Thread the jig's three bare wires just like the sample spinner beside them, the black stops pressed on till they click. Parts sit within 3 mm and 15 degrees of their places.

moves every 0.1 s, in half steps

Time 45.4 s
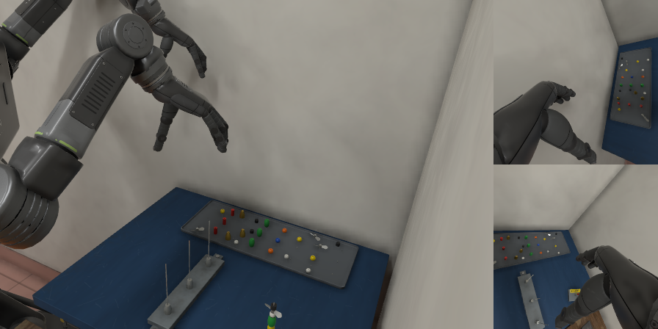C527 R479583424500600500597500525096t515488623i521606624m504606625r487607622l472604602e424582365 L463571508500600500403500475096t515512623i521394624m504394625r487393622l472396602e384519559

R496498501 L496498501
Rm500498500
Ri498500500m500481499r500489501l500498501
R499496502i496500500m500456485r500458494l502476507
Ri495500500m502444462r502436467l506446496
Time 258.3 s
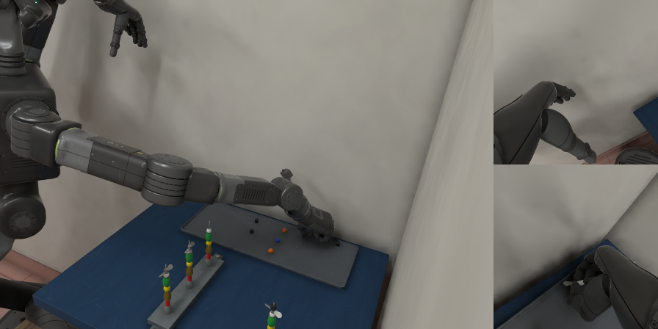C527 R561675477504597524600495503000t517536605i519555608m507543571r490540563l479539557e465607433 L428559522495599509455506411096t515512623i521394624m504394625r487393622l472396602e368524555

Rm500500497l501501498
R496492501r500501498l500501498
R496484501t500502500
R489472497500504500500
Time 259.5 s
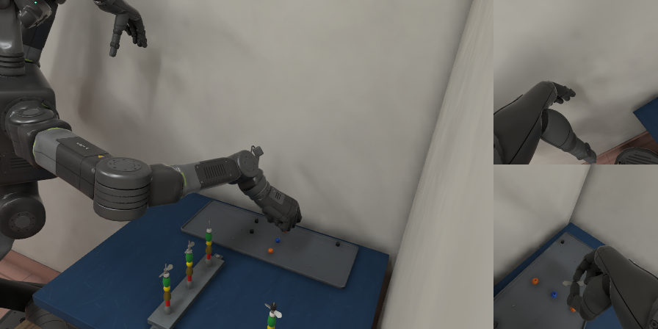C527 R533655463511597523595496468000t517536606i519554608m507544568r490541560l479540555e450597406 L428559521495599509455506411096t515512623i521394624m504394625r487393622l472396602e368524555

R407446459499534504500
R404448457499534504500
R404448457499534504500
R404448457501534504500
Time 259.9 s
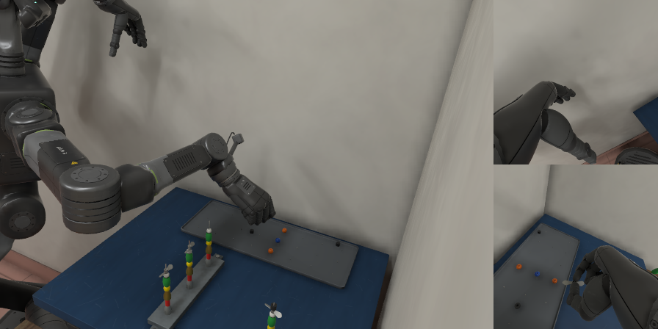C527 R515645454515597520585497447000t518536607i519554608m507544567r490541560l479540555e440596396 L428559521495599509455506411096t515512623i521394624m504394625r487393622l472396602e368524555

R406446457501534504500
R406448457499534504500
R407450459499534504500
R412460461499530504500
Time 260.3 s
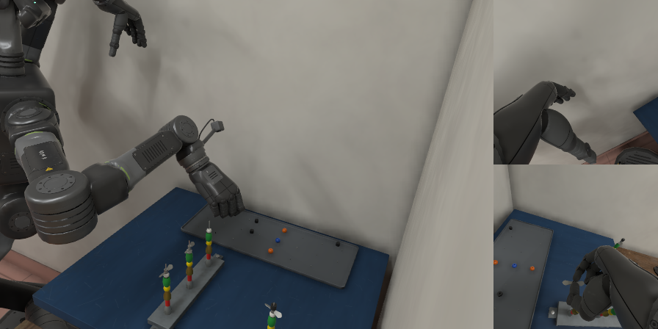C527 R497636446519597517570499429000t518536607i519554608m507544567r490541560l479540555e431597389 L428559521495599509455506411096t515512623i521394624m504394625r487393622l472396602e368524555

R424476468499526504500
R445498476499520504500
R469516488e485508490
R489520497e493508496
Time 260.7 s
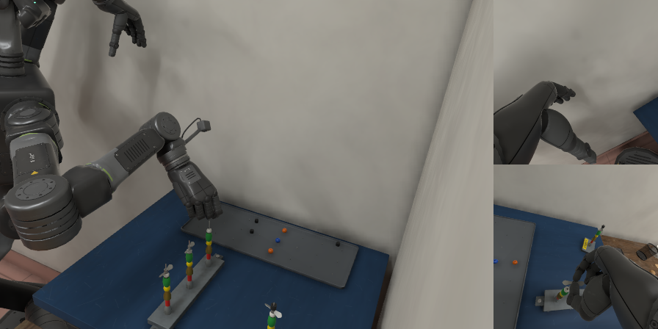C527 R488636441519597515562499421000t518536607i519554608m507544567r490541560l479540555e425598386 L427559521495599509455506411096t515512623i521394624m504394625r487393622l472396602e368524555

R499512502
hold
hold
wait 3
R501500504
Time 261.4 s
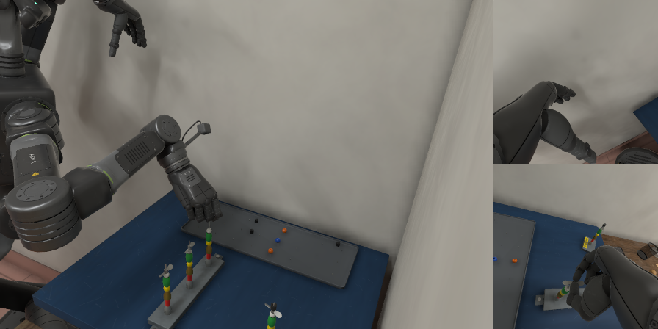C527 R488637441519597515562500422000t518536607i519554608m507544567r490541560l479540555e425598386 L427559521495599509455506411096t515512623i521394624m504394625r487393622l472396602e368524555

hold
R501500504
hold
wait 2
R502500499509496510500
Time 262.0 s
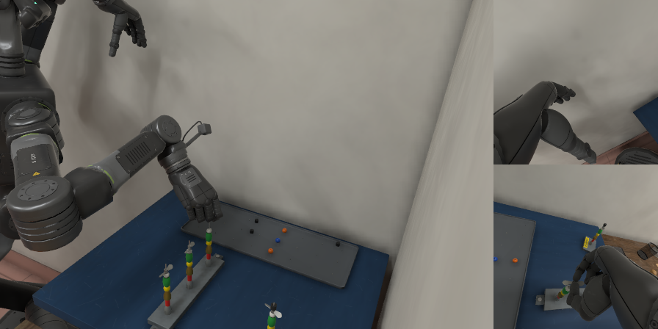C527 R488637441518597515562500422000t518536607i519554608m507544567r490541560l479540555e425598386 L428559521495599509455506411096t515512623i521394624m504394625r487393622l472396602e368524555

R501500498520492517500
R503500495525488522500
R501500496525488520500
R502500499517492514500
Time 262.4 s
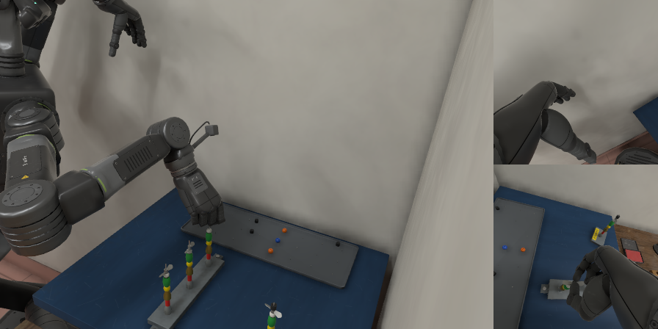C527 R488638441505596529566519427000t518536607i519554608m507544567r490541560l479540555e421599384 L427559521495599509455506411096t515512623i521394624m504394625r487393622l472396602e368524555

R501502502508496506500
R501506504
R501510502
R501514502
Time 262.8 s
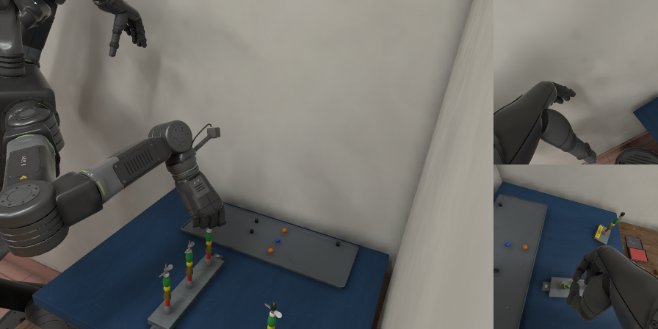C527 R488639441502594533567523429000t518536607i519554608m507544567r490541560l479540555e420599384 L427559521495599509455506411096t515512623i521394624m504394625r487393622l472396602e368524555

R499518502
R499522502e496508499 Le503500495
R499524502
hold
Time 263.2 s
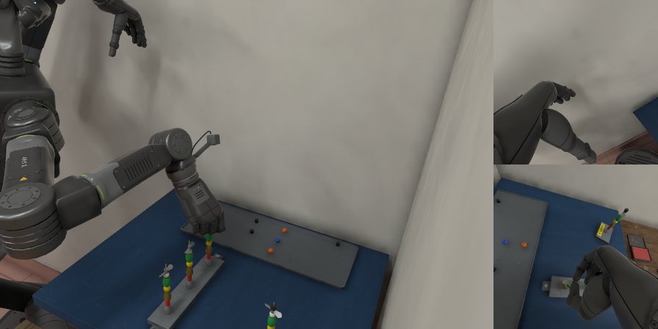C527 R488644441502594533567523429000t518536607i519554608m507544567r490541560l479540555e419600384 L427559521495599509455506411096t515512623i521394624m504394625r487393622l472396602e368524555

R499506502
hold
hold
Rt500501499i500499499
R501496502t500500501i500499500
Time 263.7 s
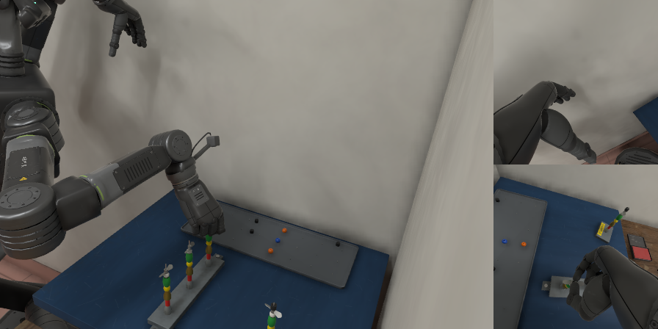C527 R488644441502595533567523429000t518536606i519554608m507544567r490541560l479540555e419600383 L427559521495599509455506411096t515512623i521394624m504394625r487393622l472396602e368524555

Rt500499500i500501500
R501494502t500498500i500502500
R501492502t500497500i500503500
R501490502t500497500i500504500
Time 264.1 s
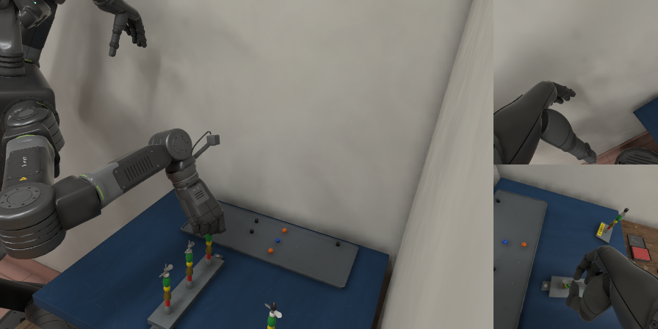C527 R488643441502595533567523429001t518534607i519556608m507544567r490541560l479540555e419600383 L427559521495599509455506411096t515512623i521394624m504394625r487393622l472396602e368524555

R501484502t500492501i499510500m500499503r500500502l500500502
R499476504t499493500i498510500m500499505
R503460510500498500500t499495499m500500505
R509454518498494499500i499503499m500500504r500500502l500500502
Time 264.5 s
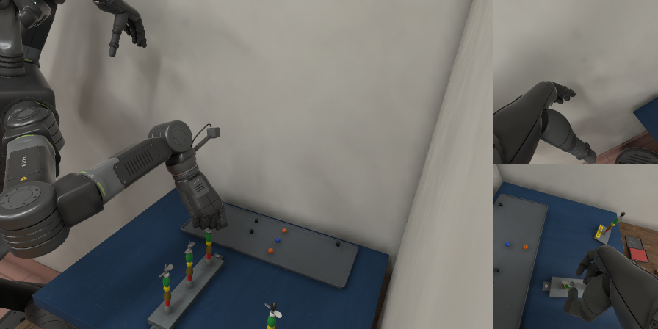C527 R488639441502594533567523429013t517527607i518566608m507543572r490541562l479540556e420600384 L427559521495599509455506411096t515512623i521394624m504394625r487393622l472396602e368524555

R525468536494484495500
R540492557492474494500r500500502
R551516573491466492500r500500502l500500501
R554534578491464490500
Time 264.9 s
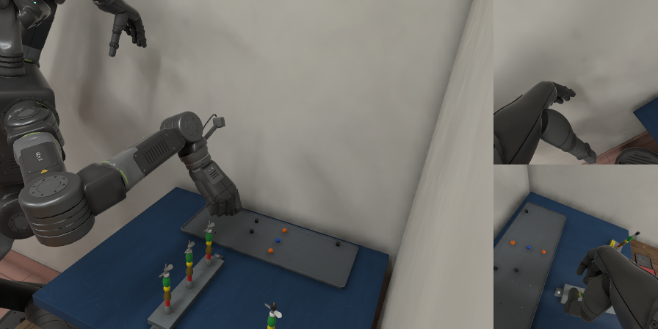C527 R495636450500596529578518440013t517527606i518567607m507543574r490541564l478540558e429597388 L427559521495599509455506411096t515512623i521394624m504394625r487393622l472396602e368524555

R551552575493466490500l500499501
R548566571493468490500r500499501
R545576568493470490500
R544580566491470490500e554496542
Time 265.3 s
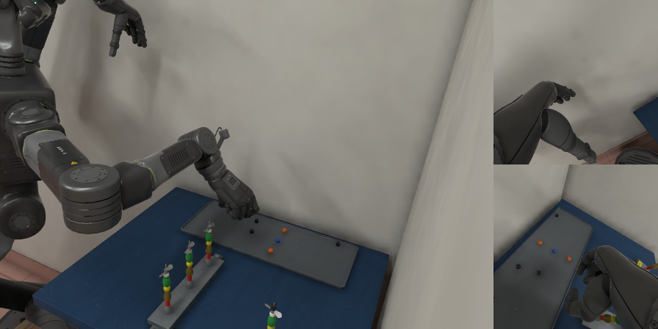C527 R505651466501597523591509460013t517527606i518567607m507543574r490540566l478539559e440596396 L428559521495599509455506411096t515512623i521394624m504394625r487393622l472396602e368524555

R544580564493470490500
R543576562493470490500
R537572556493474492500
R530560545496478493500
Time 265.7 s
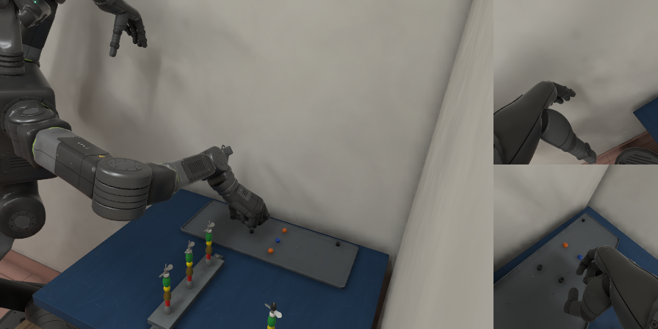C527 R514665477502598518597502478013t517527606i518567607m507543574r490540566l478539559e450597406 L428559521495599509455506411096t515512623i521394624m504394625r487393622l472396602e368524555

R519546530496486495500
R511534516499492496500
R504518507
R501506502
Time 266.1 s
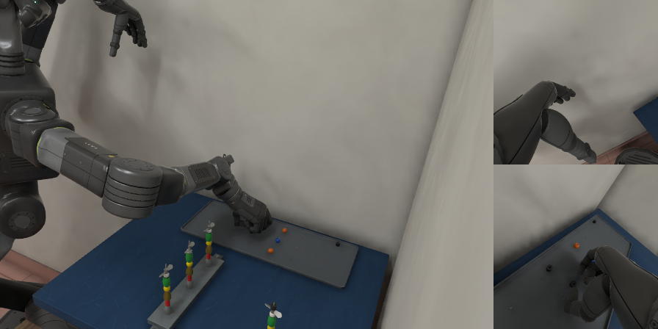C527 R516672480503598517599500483013t517527606i518567607m507543574r490540566l478539559e454599410 L428559521495599509455506411096t515512623i521394624m504394625r487393622l472396602e368524555

hold
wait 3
R498496501
R496496501
hold
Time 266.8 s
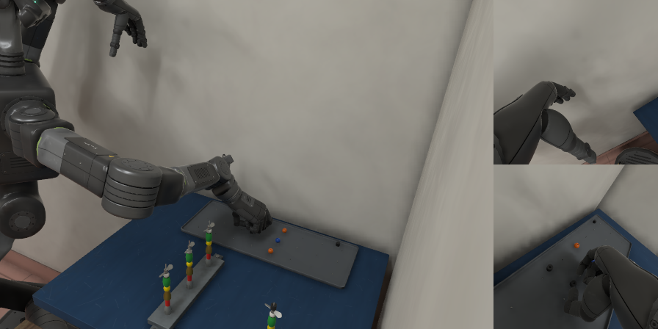C527 R516672480503598518599500483013t517527606i518567607m507543574r490540566l478539559e453599410 L428559521495599509455506411096t515512623i521394624m504394625r487393622l472396602e368524555

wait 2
R501502498t500501500l501500500
R503506495498498501500t500503499i500497499m500500499r500500499l501500499
R503514497t500501500i500499500m500500501r499500500l501500500
R500518500t500502500i500497500m499500500r500500499
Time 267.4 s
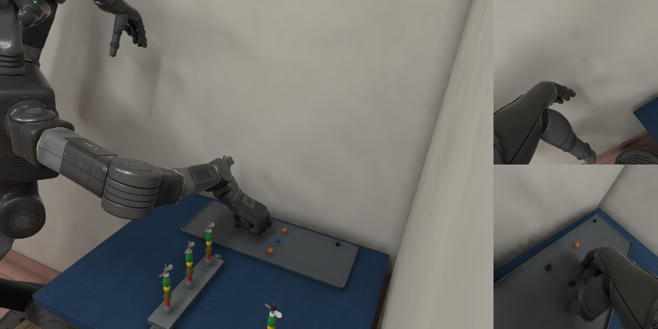C527 R516673479502599517599500484011t517528606i518565607m507543573r490540566l479539559e454599410 L428559521495599509455506411096t515512623i521394624m504394625r487393622l472396602e368524555

R498514501t500500501i500500501m500500501r500500501l500500501
Rt500501500i500499500r500501500
Ri500501500r500500501
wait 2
Rt500504500i500495500
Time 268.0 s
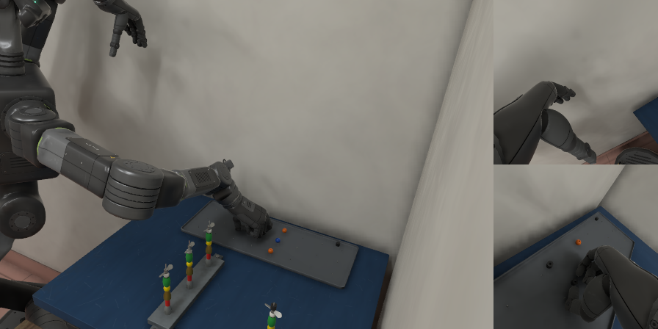C527 R516675479502599517599500484010t517529606i518565607m507543574r490540566l479539560e454600410 L428559521495599509455506411096t515512623i521394624m504394625r487393622l472396602e368524555

Ri500495500
hold
Rt500502500i500495500
hold
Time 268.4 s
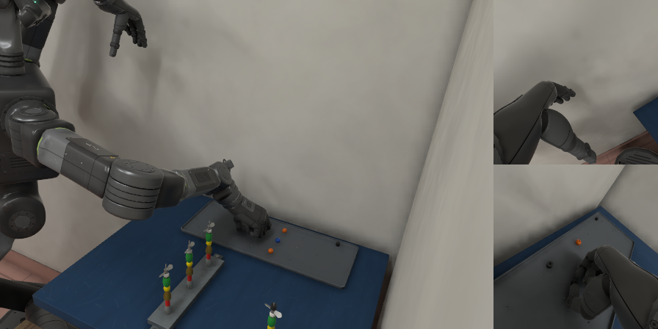C527 R516675479502599517599500484003t517533606i518560608m507543574r490540566l479539560e454600410 L428559521495599509455506411096t515512623i521394624m504394625r487393622l472396602e368524555

Rt500501500i500495500
Rt500502500i500495500
Rt500503500i500497500
Rt501500500i500499499r500500499
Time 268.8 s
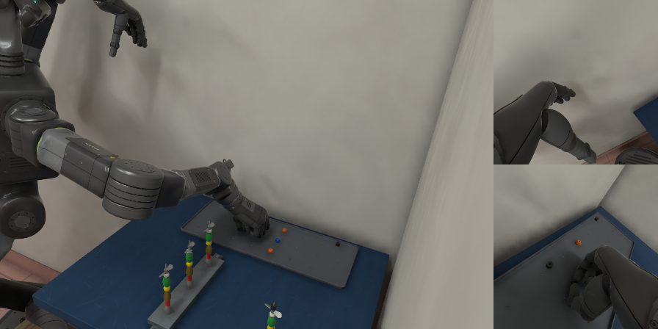C527 R516675479502599517599500484000t517535606i518556609m507543574r490540566l479539560e454600410 L428559521495599509455506411096t515512623i521394624m504394625r487393622l472396602e368524555

Rt501501499i501498498m500500497r500500497l500500498
hold
Rt500504499i501496499m500500497r500500497l501500497
Rt500503499m500500497r500500497
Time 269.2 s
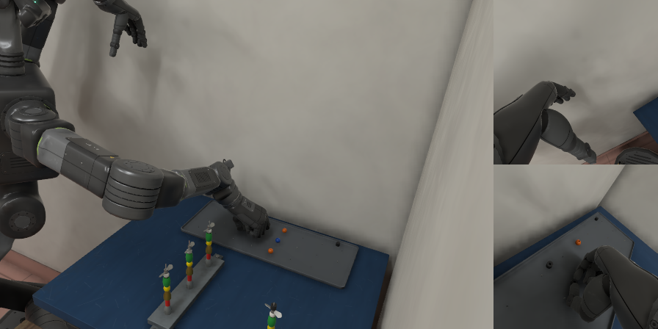C527 R516675479502599517599500484001t518534606i519556608m507543572r490540564l479539558e454600410 L428559521495599509455506411096t515512623i521394624m504394625r487393622l472396602e368524555

Rm500500497r500500497l501500498
R499494502i500496498m500500497l500500498
R498486501m500500497r500501498
R494472495500502500500
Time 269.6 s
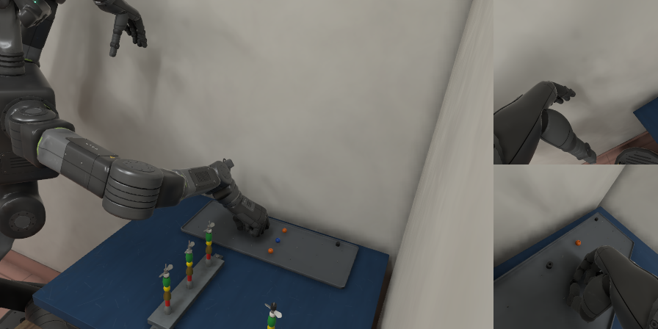C527 R516674479502599517599500484000t517535606i519555608m507543568r490540561l479539555e454600410 L428559521495599509455506411096t515512623i521394624m504394625r487393622l472396602e368524555

R489458484499504498500t501504499i501496498l500501499
R478444469499506498500m500501499r499501499
R466432449500508500500
R459420437500510500500
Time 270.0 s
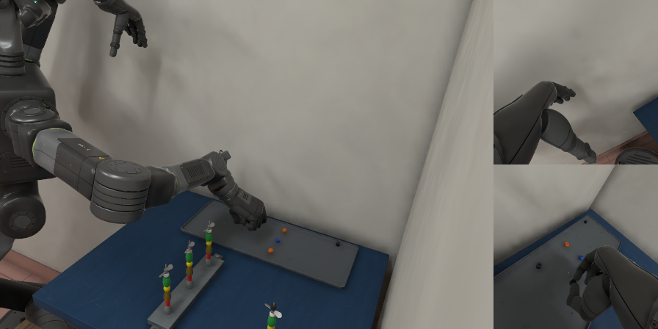C527 R513664473504599517598500480000t518535607i519555608m507544566r490541559l479540554e448598403 L428559522495599509455506411096t515512623i521394624m504394625r487393622l472396602e368524555

R455416432500510500500
R453416431500510500500
R453416431501512502500
R452420429501512502500
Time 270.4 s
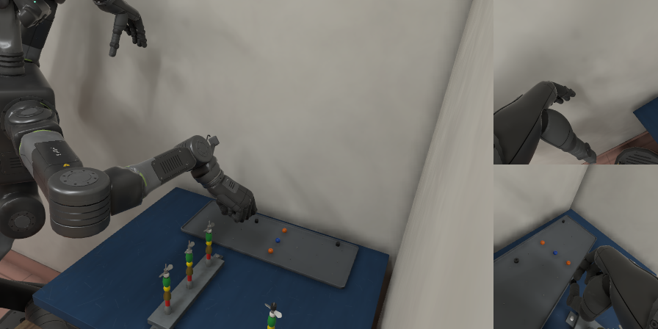C527 R504648460505598517596499473000t518535607i519555608m507544566r490541559l478540554e435597392 L428559521495599509455506411096t515512623i521394624m504394625r487393622l472396602e368524555

R451422425498512501500
R447432420498512501500e421520459
R446444416500514500500e416528462
R443462411501516502500e406532465
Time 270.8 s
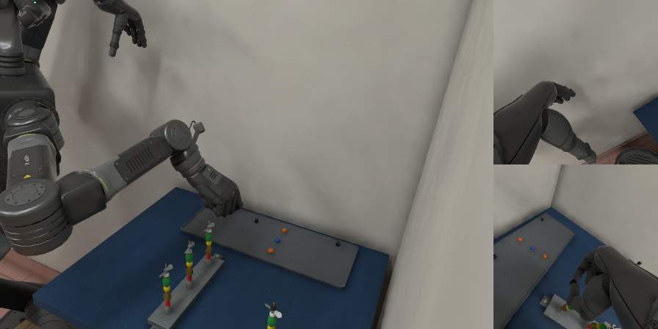C527 R494635444507598516594499465000t518535607i519555608m507544566r490541559l478540554e419600383 L428559521495599509455506411096t515512623i521394624m504394625r487393622l472396602e368524555

R439480405501516502500e399532469
R436494402499516502500
R436498402498516501500
R438498403500516500500e385528492
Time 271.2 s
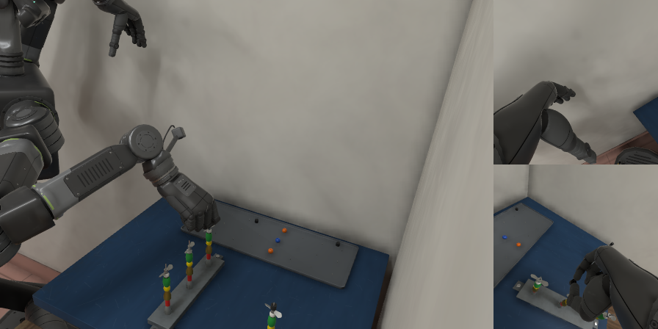C527 R482633425508598515589500455000t518535607i519555608m507544566r490541559l478540554e398606379 L427559521495599509455506411096t515512623i521394624m504394625r487393622l472396602e368524555

R438498403500516500500e389532499
R443502411500514500500
R450508423498512501500
R466518447499508502500
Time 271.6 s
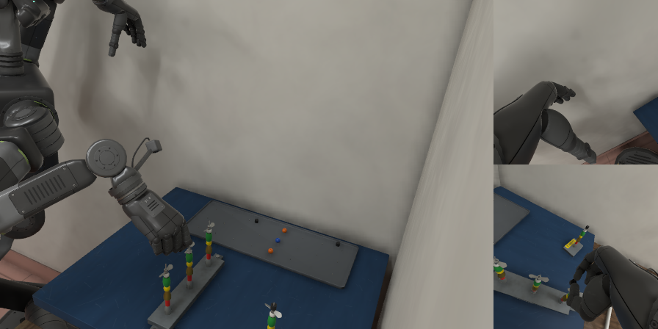C527 R471634407510598515584499446000t518535607i519555608m507544566r490541559l478540554e377611379 L427559521495599509455506411096t515512623i521394624m504394625r487393622l472396602e368524555

R484524473499506502500e466514506
R496522493
R501512502
hold
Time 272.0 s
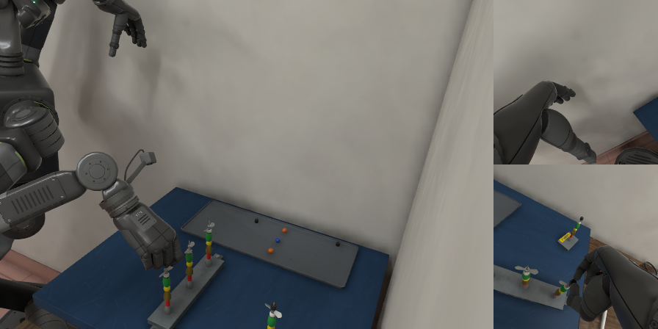C527 R468638403510598514583500444000t518535607i519555608m507544566r490541559l478540554e373612380 L428559521495599509455506411096t515512623i521394624m504394625r487393622l472396602e368524555

hold
hold
hold
hold
R503498503
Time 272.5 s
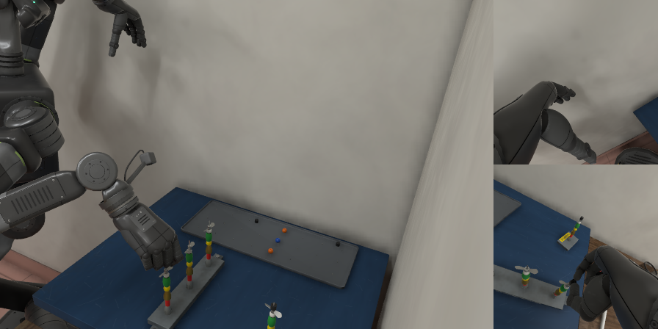C527 R468638403510599514583500444000t518535607i519555608m507544566r490541559l478540554e373612380 L427559521495599509455506411096t515512623i521394624m504394625r487393622l472396602e368524555

hold
R503498503
hold
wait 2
R502498499506500507500
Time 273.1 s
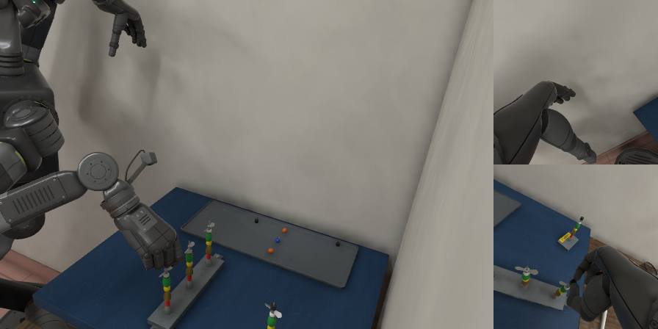C527 R469638403509598515583500444000t518535607i519555608m507544566r490541559l478540554e373612380 L427559521495599509455506411096t515512623i521394624m504394625r487393622l472396602e368524555

R503498497510500514500
R505500496513500517500
R504500499513500517500
R502500501508500512500
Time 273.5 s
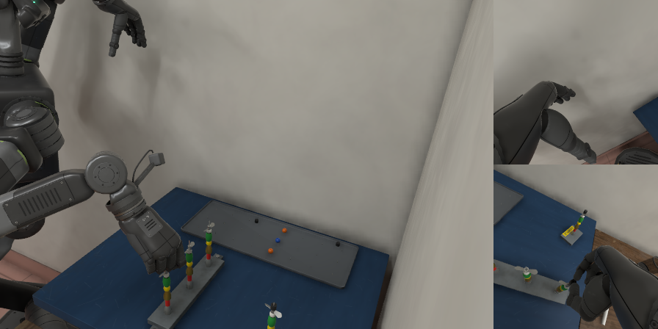C527 R469638402499597523582514445000t518535607i519555608m507544566r490541559l478540554e377610379 L427559521495599509455506411096t515512623i521394624m504394625r487393622l472396602e368524555

R501502502
R499508504
R499514502
R501516502e494510502
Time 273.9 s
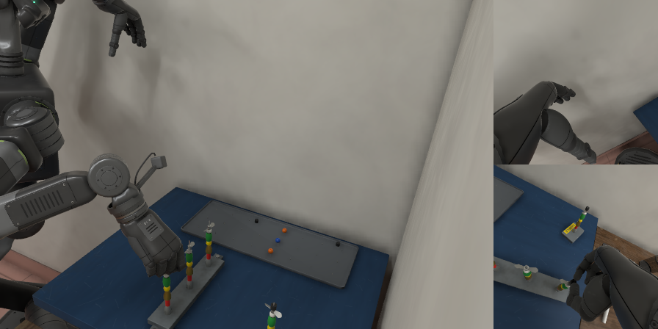C527 R469640402498597523582515445000t518535607i519555608m507544566r490541559l478540554e378609379 L427559521495599509455506411096t515512623i521394624m504394625r487393622l472396602e368524555

R501514502
R501508502
hold
R501500504
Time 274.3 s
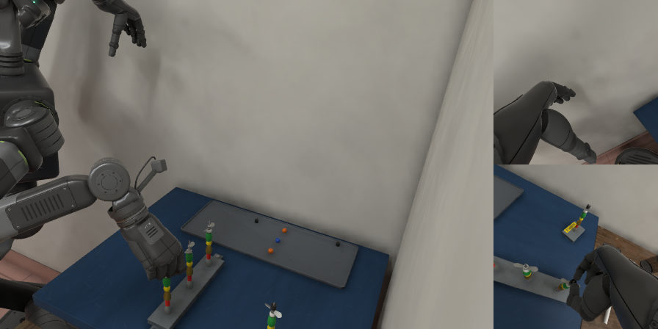C527 R469642402498597523582515445000t518535607i519555608m507544566r490541559l478540554e377610379 L427559521495599509455506411096t515512623i521394624m504394625r487393622l472396602e368524555

hold
hold
Rt500502499i500498499
Rt500500501i500499500
Rt500499500i500501500
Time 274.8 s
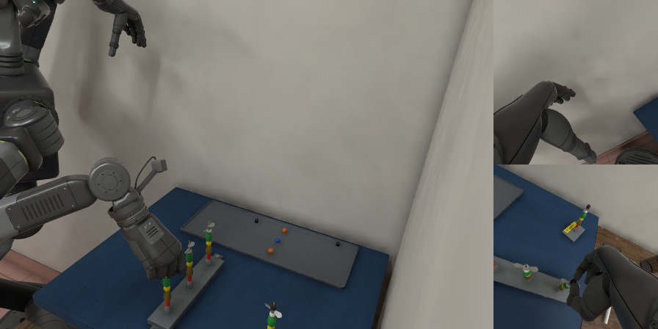C527 R469642402498597523582515445000t518535607i519555608m507544566r490541559l478540554e377610379 L427559521495599509455506411096t515512623i521394624m504394625r487393622l472396602e368524555

Rt500498500i500502500
Rt500497501i500503500
Rt500496502i500504500
Rt500497500i499506500m500499503r500500502l500500502
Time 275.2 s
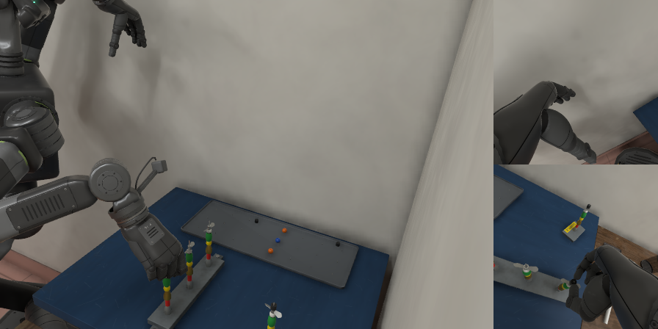C527 R469642402497597523582515445004t518532608i519558608m507544566r490541559l478540554e377610379 L427559521495599509455506411096t515512623i521394624m504394625r487393622l472396602e368524555

Rt500499499m500499505r500498503l501498503
Rm499500506r500498503
Rm499500505r500499503l501499503
R499496504499500496500
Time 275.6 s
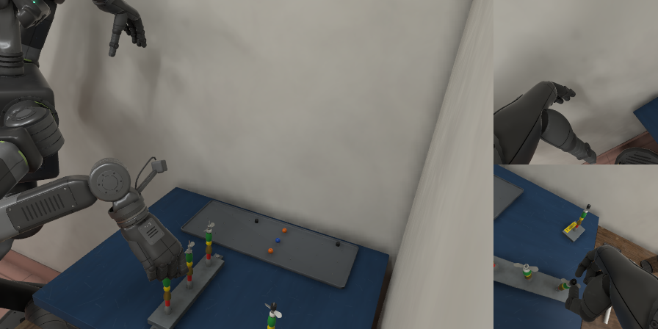C527 R469642402498597523582515445007t518531607i518563608m506544572r490539563l479538557e377610379 L427559521495599509455506411096t515512623i521394624m504394625r487393622l472396602e368524555

R500494506493500490500m500500502r500500502
R498494509489500484500r500500502l500500501
R498496507486500481500l500500501
R499496504489500484500r500501501
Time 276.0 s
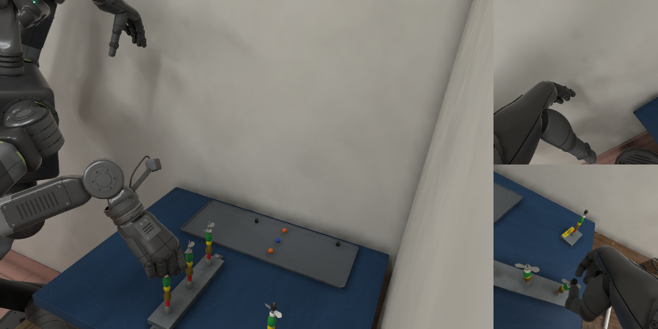C527 R469642403505598519583507444007t518531607i518563608m506543574r490539565l479539559e374611380 L427559521495599509455506411096t515512623i521394624m504394625r487393622l472396602e368524555

hold
hold
hold
Rt500503500i500496500
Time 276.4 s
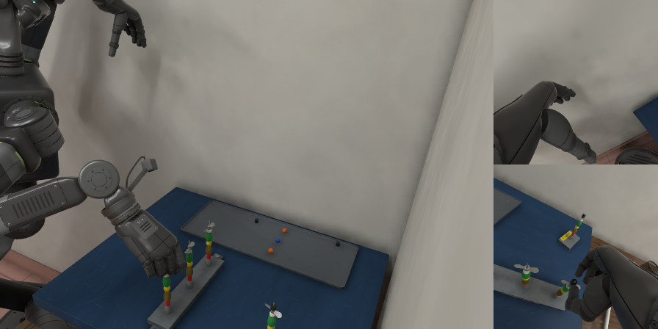C527 R469641403510598515583500444007t518531607i518563608m506543574r490540566l479539559e372612381 L427559521495599509455506411096t515512623i521394624m504394625r487393622l472396602e368524555

Rt500505500i501494500
hold
Ri501494499
Ri500494500
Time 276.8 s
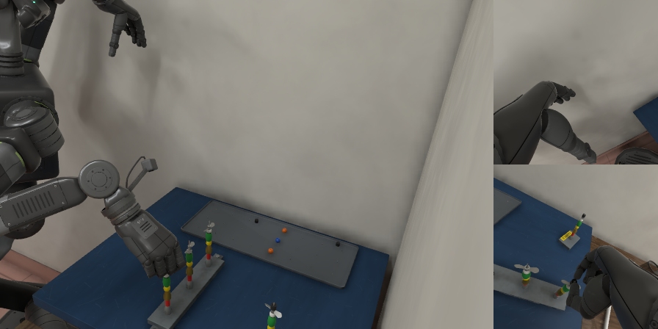C527 R469641403510598515583500444000t518535607i519558608m506544574r490540566l479539559e372612381 L427559521495599509455506411096t515512623i521394624m504394625r487393622l472396602e368524555

Rt500501500i500495500
Rt500500498i500498498
R499500504t501504496i502495495m500500498r500500498l500501498
Rt501508494i502491493m500500497r500500497l501500497
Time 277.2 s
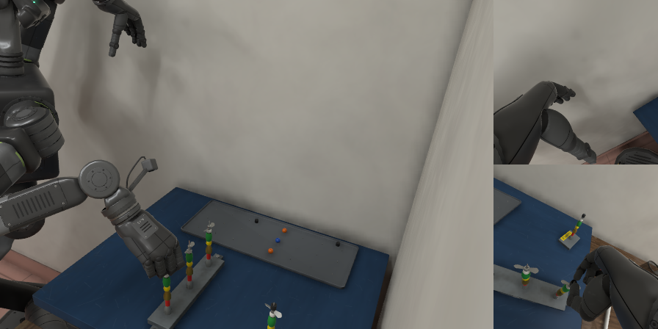C527 R469641403510598515583500444000t518535606i519556608m506544573r490540565l479539559e372612381 L427559521495599509455506411096t515512623i521394624m504394625r487393622l472396602e368524555

Rt501509495i502490494m500500497l501500497
Rt501510496i502489494m500500497r500500497l501501497
Rm500500497r500500497l501501498
Rt501510495m500500497l500500498
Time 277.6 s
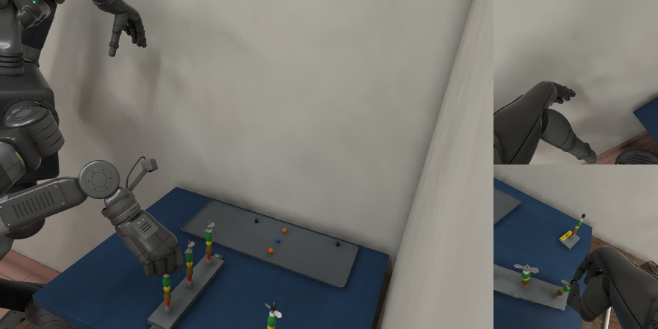C527 R469641403510598515583500444000t518535606i519556608m506544569r490540561l479540555e372612381 L427559521495599509455506411096t515512623i521394624m504394625r487393622l472396602e368524555

R501502504m500500497r500500497l500500498
R501506502e496508501
R501514502i502488493m500500497r500501497l500501498e496510501
R501520504e495514506
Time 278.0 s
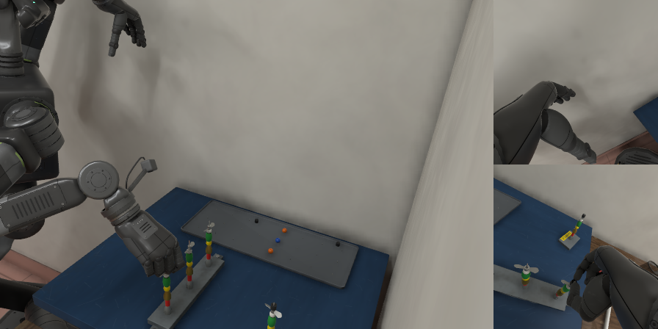C527 R469642403511598515583500444000t518535606i520556608m506544566r490540558l479540553e372613381 L427559521495599509455506411096t515512623i521394624m504394625r487393622l472396602e368524555

R501520504m500500497l500501498e494506502
hold
Ri498489495m500501498r500501499l500501499
hold
